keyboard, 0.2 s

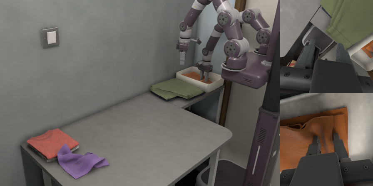R 507 855 2064, -1 100 1, 68 1 -73, 32. L 284 608 1755, 0 100 0, 26 0 97, 49. Base. Camera 1667, 1 43 90, 100 -2 0

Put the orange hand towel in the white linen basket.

R> a1 w1 x2
